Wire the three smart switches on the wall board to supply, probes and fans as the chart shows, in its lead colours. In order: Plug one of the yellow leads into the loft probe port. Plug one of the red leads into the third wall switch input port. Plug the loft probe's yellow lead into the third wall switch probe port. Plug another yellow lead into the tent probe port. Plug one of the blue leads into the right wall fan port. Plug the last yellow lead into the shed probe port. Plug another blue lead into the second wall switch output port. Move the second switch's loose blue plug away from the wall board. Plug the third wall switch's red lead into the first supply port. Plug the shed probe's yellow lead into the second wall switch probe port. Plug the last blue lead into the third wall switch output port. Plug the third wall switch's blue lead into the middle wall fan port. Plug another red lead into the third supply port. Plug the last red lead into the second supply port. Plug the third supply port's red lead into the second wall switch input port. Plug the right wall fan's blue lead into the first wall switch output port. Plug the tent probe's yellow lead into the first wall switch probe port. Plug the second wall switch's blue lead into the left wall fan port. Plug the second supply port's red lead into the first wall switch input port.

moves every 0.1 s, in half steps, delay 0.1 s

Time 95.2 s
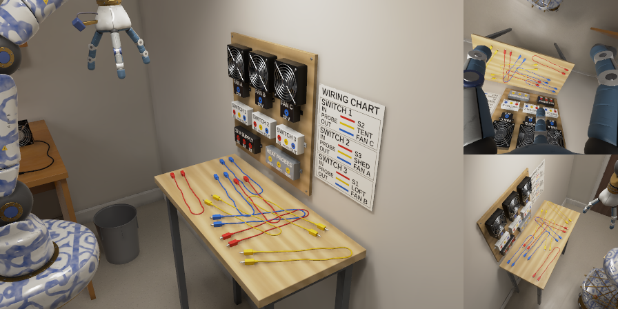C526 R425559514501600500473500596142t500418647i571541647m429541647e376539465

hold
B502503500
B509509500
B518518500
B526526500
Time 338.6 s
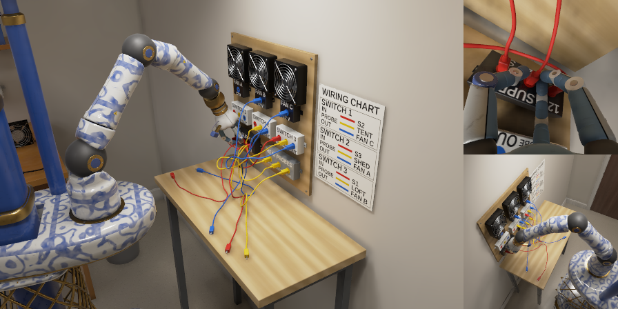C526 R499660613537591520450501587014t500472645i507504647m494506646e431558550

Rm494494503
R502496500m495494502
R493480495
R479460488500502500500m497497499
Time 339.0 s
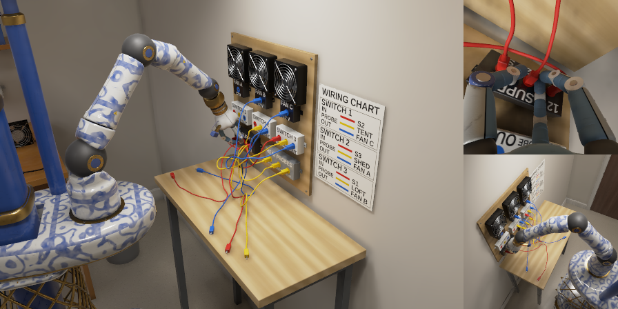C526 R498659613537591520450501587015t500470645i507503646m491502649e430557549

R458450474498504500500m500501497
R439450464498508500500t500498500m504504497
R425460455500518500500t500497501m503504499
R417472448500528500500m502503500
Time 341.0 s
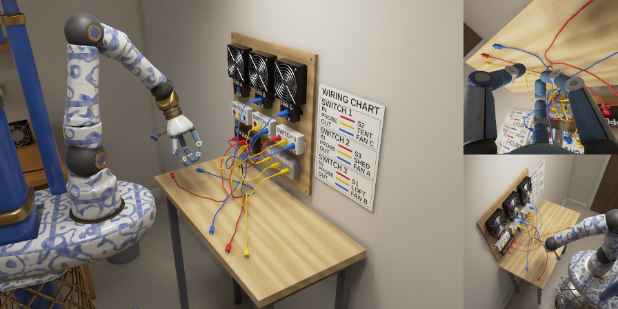C526 R462651555533590472561502579017t500467646i507504647m492504647e403540527

R521516428498538500500
R523516427498538500500
R525518425498538500500
R529520424500538500500
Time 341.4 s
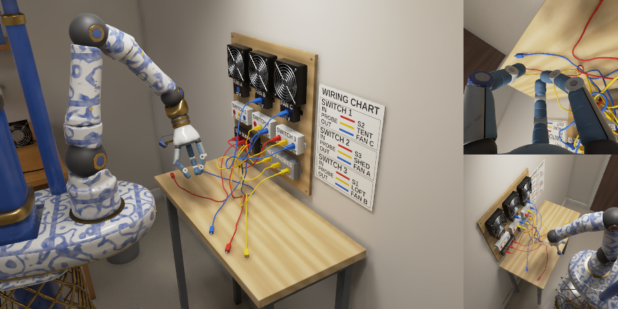C526 R467654539523590463582503558017t500467646i507504647m492504647e407541528

R532522423500536500500
R536522422498536498500
R539526426498538498500
R541530426498538500500e555526529
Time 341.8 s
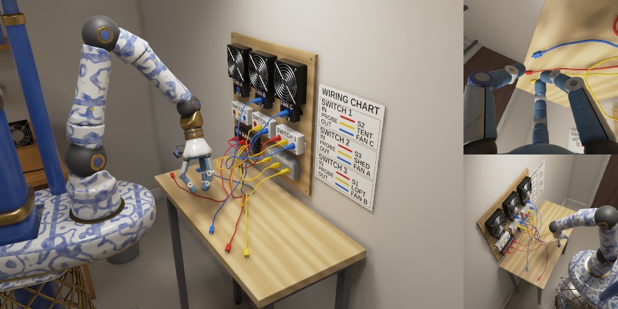C526 R474660522512590457595503532017t500467646i507504647m492504647e417544532

R545534425500536500500e565532525
R545538425500536498500
R545542425498534498500
R544544431498532500500
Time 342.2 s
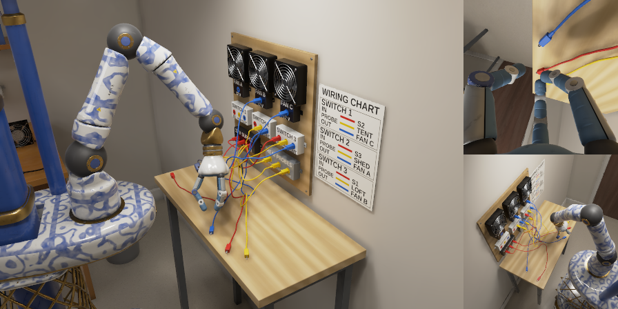C526 R483668505499589455600503504017t500467646i507504647m492504647e433552536

R540540440500528500500
R534534452500522498500
R527526463500516498500
R521520473500510498500
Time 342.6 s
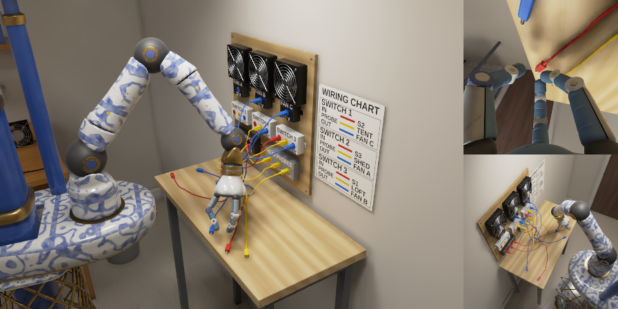C526 R492676493489589456599504484017t500467646i507504647m492504647e446561534

R511510483500506498500
hold
hold
hold
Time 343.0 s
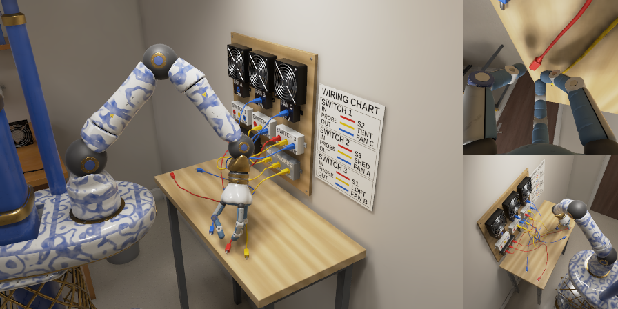C526 R494678490488589456598503480017t500467646i507504647m492504647e448563533

hold
hold
R499512496
R498524492502500500500
R499528494
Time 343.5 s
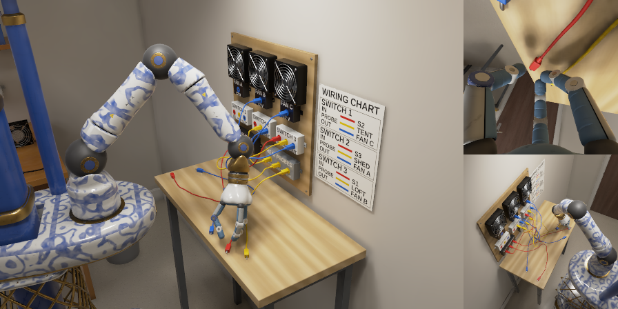C526 R494680489488589456598503480017t500467646i507504647m492504647e450564533

R500526498
R500518500
R500512500
hold
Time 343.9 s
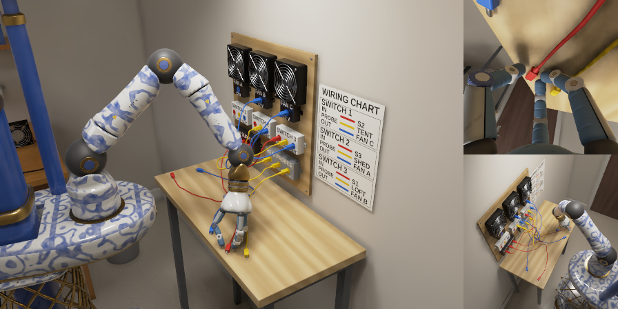C526 R494685489488589457598503480017t500467646i507504646m492504647e452567534

R500504500i501501501
Ri503501502
Ri504502503
Ri506503504
Ri508504505
Rt500502501i499499501m504499500
Rt500504501i498499501m505498500
Rt500505500
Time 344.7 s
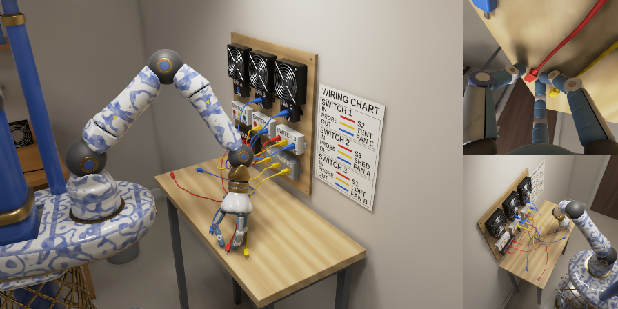C526 R494685489488590457598503480014t500468647i504503646m491504648e452567534

R498504498t500506500
Rt500506500
Rt500506500
Rt500506499
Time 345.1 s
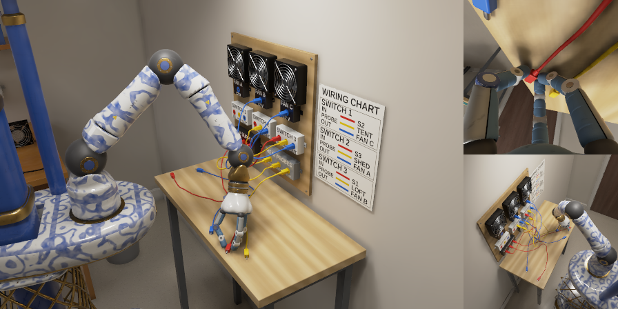C526 R493685489488590457598503480010t500474647i503502646m491503649e452567534

R500502498t500502499i499499500m507498497
R500498498t500514494i484490489m523489485
R500484500500498500500t500526486i471483473m536481469
R499464504500494500500t500529483i466481465m539480462
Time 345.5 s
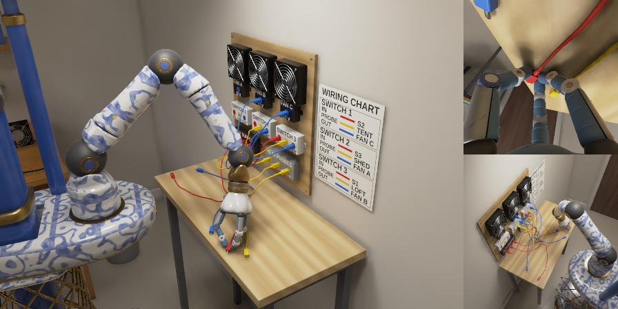C526 R494684489489590457598503480006t500478646i503501646m493501648e451566533

R495442515500488500500t500523488i471484474m533483471
R489426527500480500500
R479424545500470500500t500524487i471483472m535483468
R470430558500464500500t500527485i468482467m538481463
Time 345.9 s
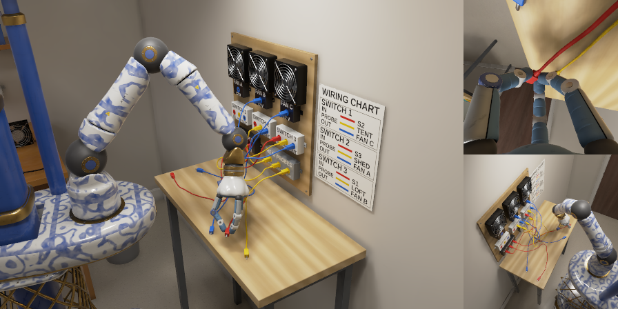C526 R491669495496590456600503496005t500478645i503501646m493501648e438555533

R465440565498464500500t500530482i465480462m540480458
R465452565498464500500t500531481i464479460m541479456
R467462565500464502500
R468466562500464502500
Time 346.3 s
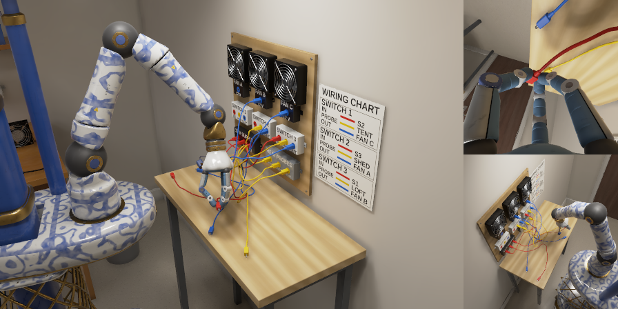C526 R484658509509589456597502524004t500479645i502501646m493501648e421545530

R470470562500462500500
R470474562500462500500t500528484i466480464m539480460
R472478561500464502500t500523488i471483473m534483469
R472480561500464502500t500522489i472484475m533484471
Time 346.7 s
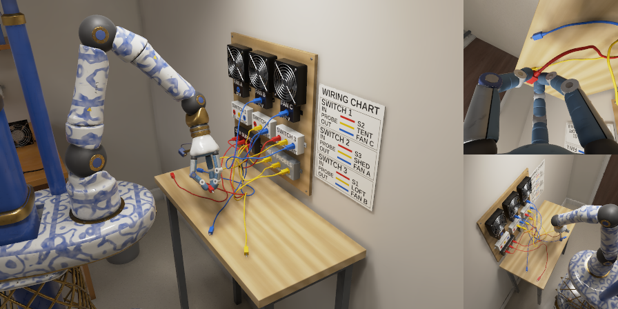C526 R477652523521589460586502551005t500479645i502501646m493501648e409541525

R474482561500462500500
R474486559500462500500
R476488558500464500500
R478490560500464502500
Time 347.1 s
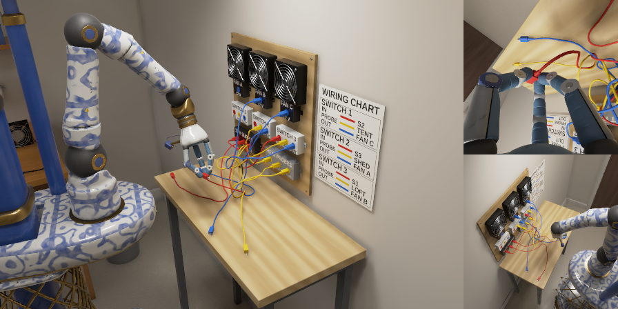C526 R472649537532589468568502573005t500479645i502501646m493501648e403539521

R479492562500462502500
R479492564500462500500
R481494562498462500500
R483494561498462502500
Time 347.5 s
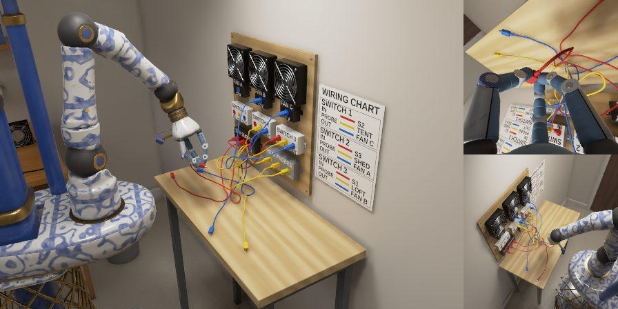C526 R467647551540589477544503590005t500479645i502501646m493501648e400539520

R488494558498464502500
R490492557498464500500
R495492552498462500500
R500492547498462502500
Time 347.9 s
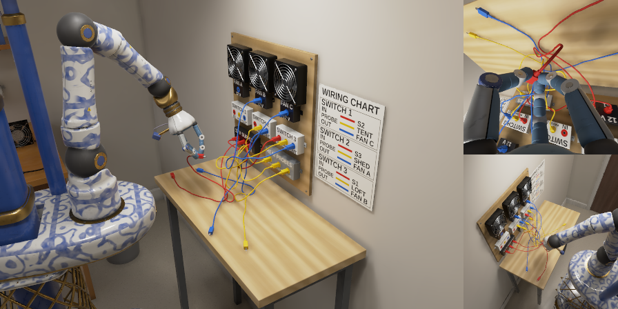C526 R465645564544589487517506598005t500479645i502501646m493501648e400539521

R506490546496462501500
R511490549494462501500
R515488550494464499500
R522488546494464499500
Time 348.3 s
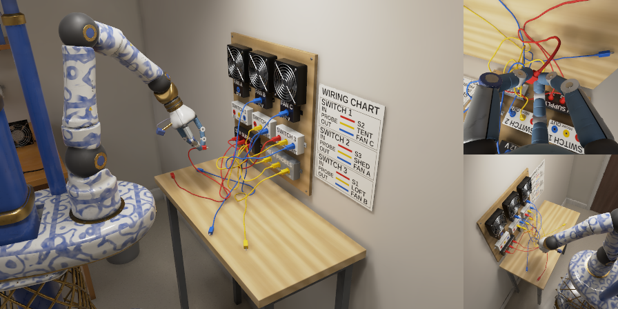C526 R467643575546589496489510599005t500479645i502501646m493501648e401539524

R530488545491464498500
R540484542489464498500t500524487i471483472m535483468
R553482536487464497500
R565480527487468495500t500527485i468482467m538481463
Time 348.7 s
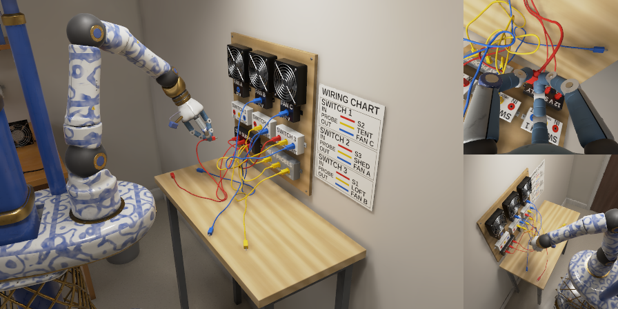C526 R476640584547588501463519591005t500479645i502501646m493501648e405541529

R578480522488472492500t500529482i465480462m540480458
R583484517490478494500t500531481i464479460m541479456
R578496512495488495500
R567506506e531518530
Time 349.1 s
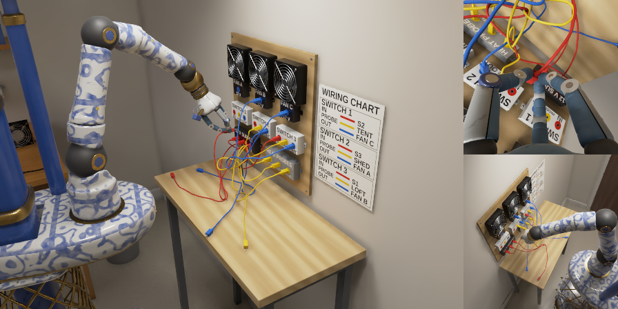C526 R493637588550586502450527582004t500479645i502501646m493501648e412544535

R552510503e526516525
R537508502e520512518
R520506500t500528484i466480464m539480460
R506502499500500500500t500523488i471483473m534483469
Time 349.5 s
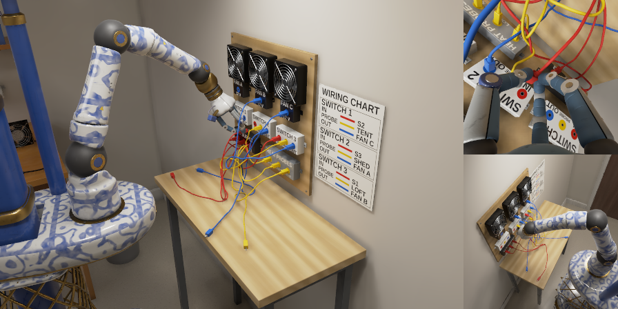C526 R502639589551586503450527582004t500479645i502501646m493501648e417547539

Rt500521489i473484475m533484471
R500500500
R500498502t500522489
R505490511500498498500
R511482520502496498500
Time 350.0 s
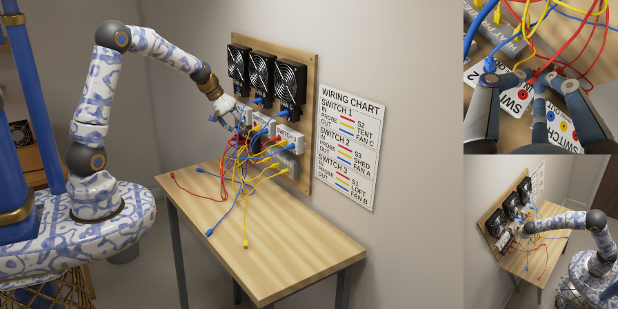C526 R502638589551586503450527582005t500479645i502501646m493501648e417547540

R513484522
R514490515
R512496510
R510498506
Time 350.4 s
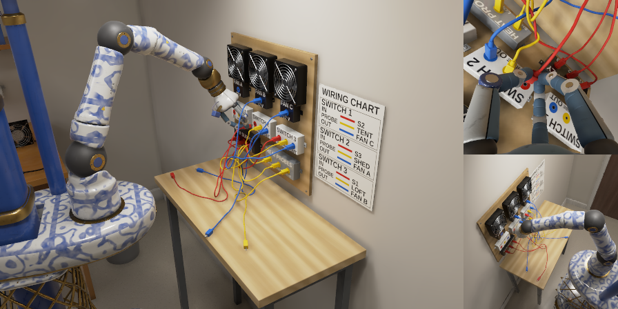C526 R505635594552586504449527581005t500479645i502501646m493501648e419548541

R507500505
R507498505
R507500505
R509500504
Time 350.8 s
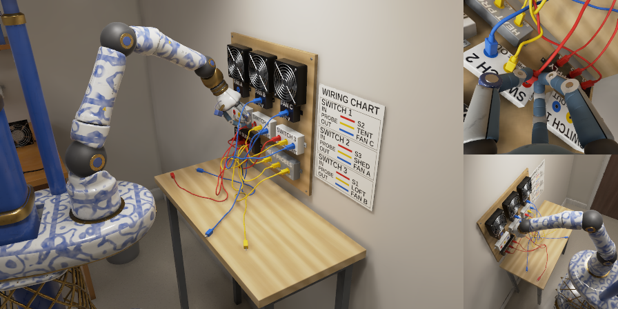C526 R506635595551586504448527581005t500479645i502501646m493501648e420549542

R511500506t500525486i469482470m536482466
R513502505t500528484i466481465m539480461
R514502507t500531481i464479460m541479456
R516502509
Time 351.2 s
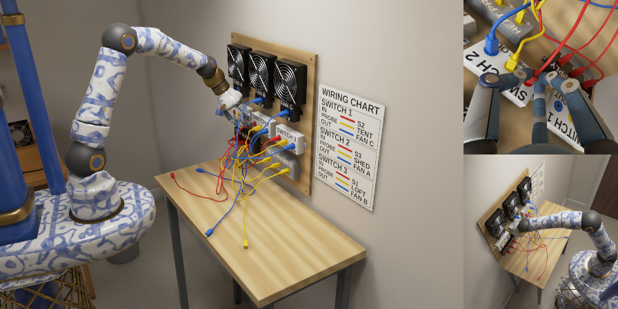C526 R507635595551586504449527581004t500479645i503501646m494501648e421550543

R518502508
R516504509
R514502507
hold
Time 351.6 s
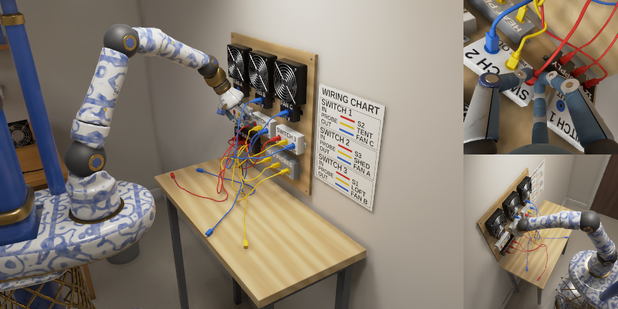C526 R509635596551586503449527582004t500479645i503501646m494501648e422550544

R509504504
R502502502
R500502500
R500500500
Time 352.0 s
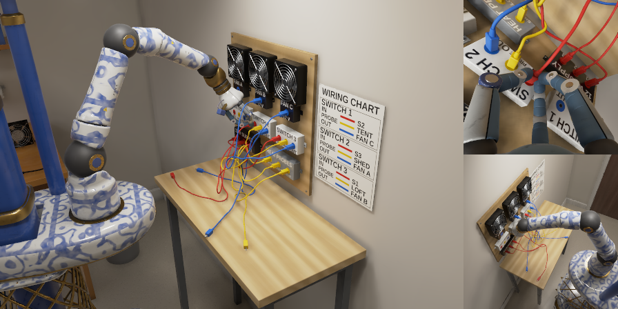C526 R508635596552586504449527581004t500479645i503501646m494501648e421550543

R500500500
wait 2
Rt500495499i494497495m511496492
Rt500482499i504503501m499503499
Rt500484498i504503501
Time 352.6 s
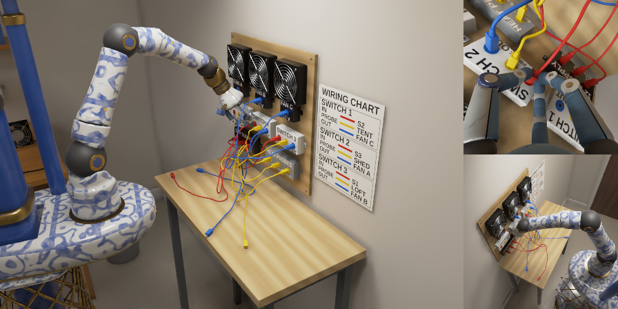C526 R508635596552586504448527581009t500474644i504501646m493501647e421550543

Rt500481499
Rt500497501
Rt500504503
Rt500510504
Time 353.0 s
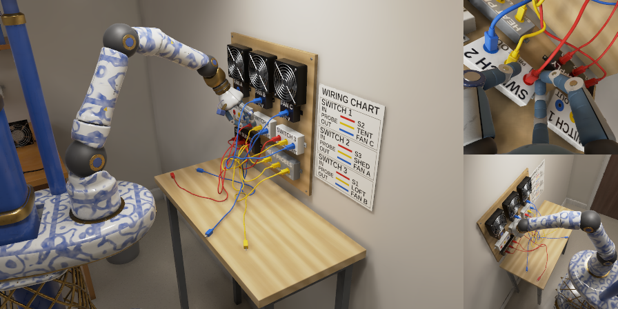C526 R508635596552586504448527581020t500462645i507504647m492504647e421550543

hold
hold
hold
hold
R500500500
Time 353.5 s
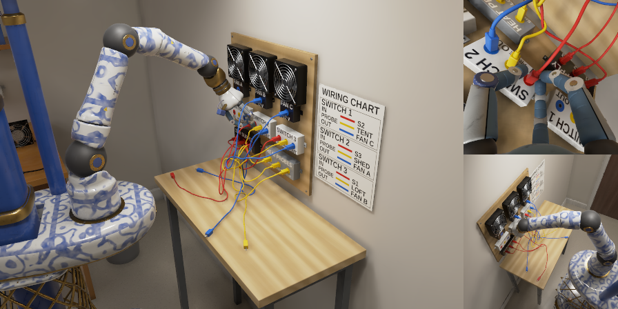C526 R508635596552586504448527581015t500470647i507504647m492504647e421550543

R498498498
R485484497
R470468492
R445466481500504500500
R425472473500508500500
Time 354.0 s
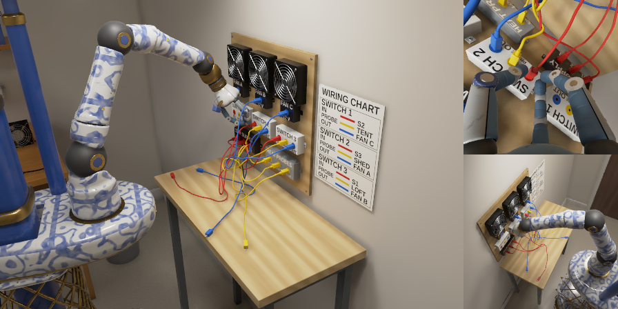C526 R501630593552585504449527582015t500470647i507504647m492504647e415546538

R415482467502518502500
R410492462505528503500
R418498463507534505500
R431500464507536505500
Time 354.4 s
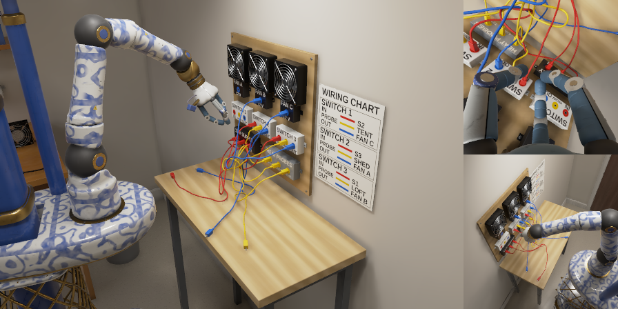C526 R483628585551586498465523591015t500470647i507504647m492504647e405541529

R445506465507536503500
R455510465509538502500
R464512465509538502500
R472516465507536503500
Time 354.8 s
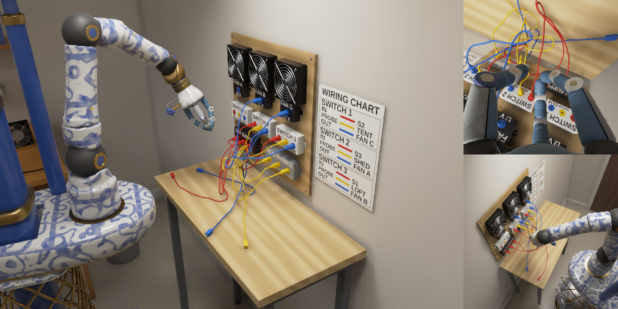C526 R473630577548587490491516598015t500470647i507504647m492504647e401539524

R476518466506536501500
R478518464506536501500
R482518465506536501500
R484520465506536499500
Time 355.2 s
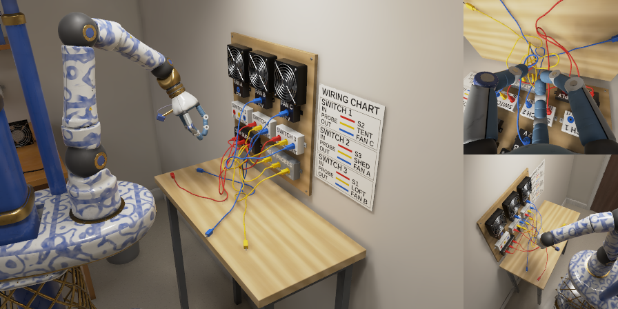C526 R468634569544588482518511598015t500470647i507504647m492504647e400539522

R486520466506536499500
R486520466504536499500
R488520464502538500500
R490520463502538500500
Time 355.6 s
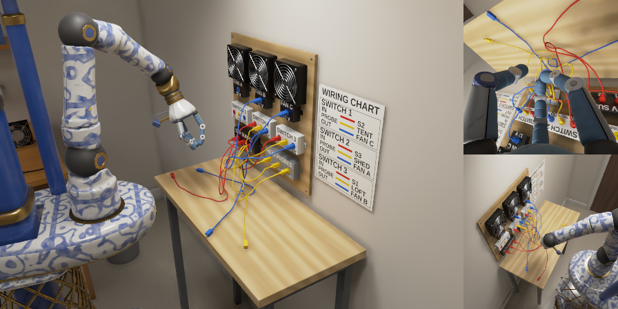C526 R465639561539588473545507589015t500470647i507504647m492504647e401539523

R491520461502536500500
R493520459502536500500
R497520458502536498500
R499522457502536498500
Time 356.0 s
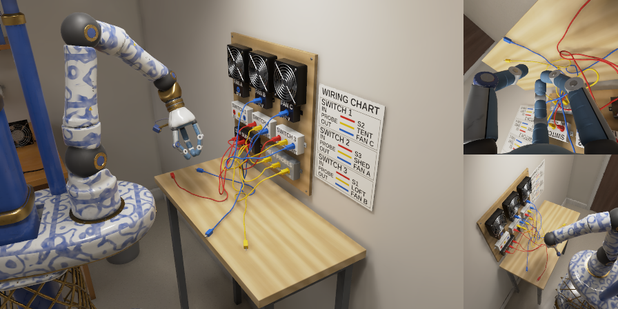C526 R463643552531589465568505573015t500470647i507504647m492504647e402539524

R498522455502536500500
R500522453502538500500
R504524454500538498500
R506526454500536498500
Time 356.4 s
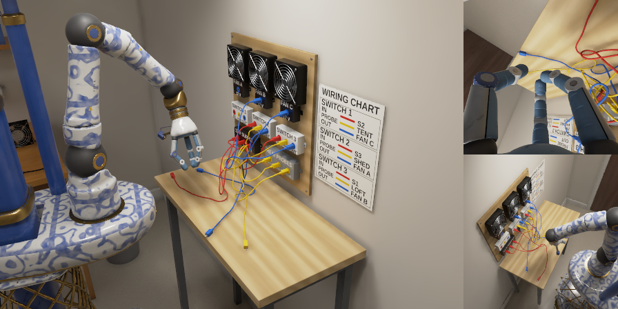C526 R463649542521589459586503551015t500470647i507504647m492504647e405540526

R511526455500536500500
R513526456500536500500
R515528458500536498500
R518530459502538498500
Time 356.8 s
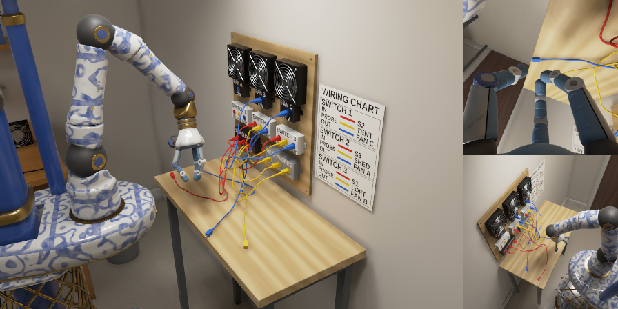C526 R466655532509589455597503525015t500470647i507504647m492504647e411542530

R522532458502536500500
R524534460500536500500e544522531
R524538460500536500500e548526533
R526540458500536500500
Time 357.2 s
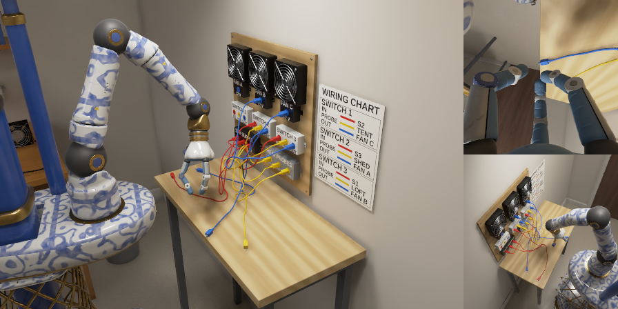C526 R470663523496589454600503497015t500470647i507504647m492504647e421547536

R527542455500536500500
R527544455500536500500
R526544458500534500500
R526542460502532498500
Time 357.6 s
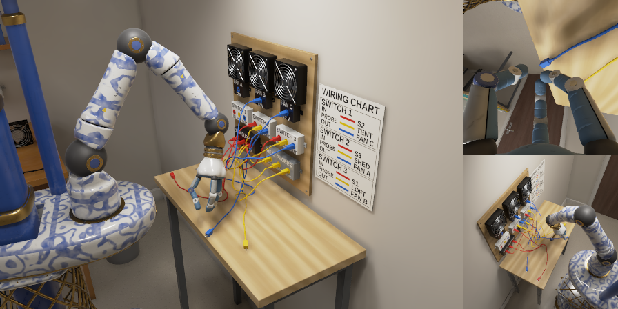C526 R476672513483589457595504469015t500470647i507504647m492504647e434555540

R521534467502526498500
R515526474500518500500
R507514486500510500500
hold
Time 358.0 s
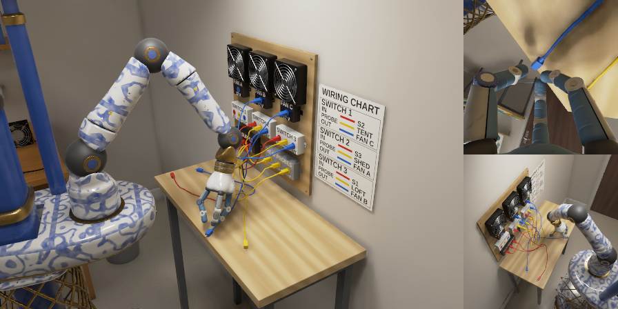C526 R479678508477589461589504455015t500470647i507504647m492504647e442560539

hold
hold
hold
R499512496
R499524494502502498500
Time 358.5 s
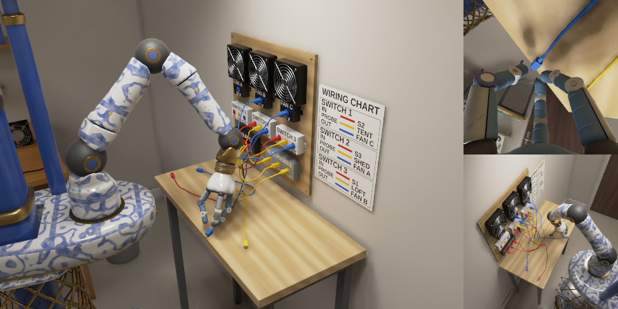C526 R479679508477589461589503455015t500470647i507504647m492504647e443561539

R499528496
R498526498
R500518500
R500510500
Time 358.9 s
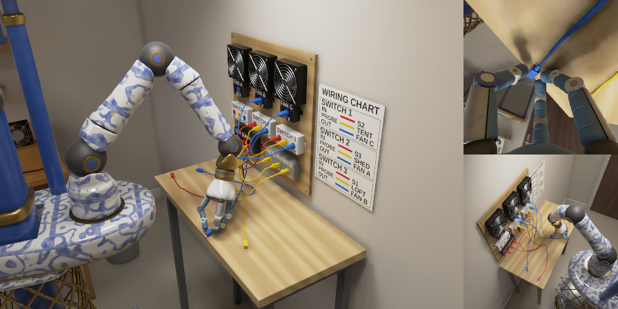C526 R479685507478589461589503455015t500470647i507504647m492504647e446564540

hold
R500504498i502501501
Ri503501501
Ri505502502
Ri507503503
Ri508504504
